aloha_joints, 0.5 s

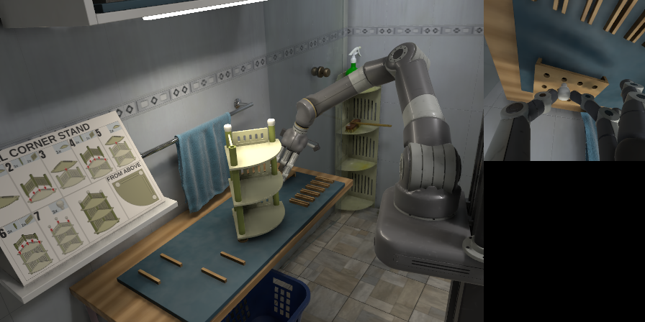R joints 82 59 53 91 -54 40 -120, 586 -442 96, 42 0 -91, -1 100 0, 20, tips 0 -24 176, 30 106 171, 0 20 178, -30 105 171. Torso joints 710. Base. Camera 100 949 802, 40 -82 -42, -91 -40 -9
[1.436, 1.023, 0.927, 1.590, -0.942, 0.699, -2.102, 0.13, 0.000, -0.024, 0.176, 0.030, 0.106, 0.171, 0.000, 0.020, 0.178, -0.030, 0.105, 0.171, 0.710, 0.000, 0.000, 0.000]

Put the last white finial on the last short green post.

[1.483, 0.939, 1.026, 1.571, -0.919, 0.842, -2.161, 0.03, 0.000, -0.022, 0.175, 0.030, 0.109, 0.169, 0.000, 0.015, 0.176, -0.030, 0.109, 0.169, 0.710, 0.000, 0.000, 0.000]
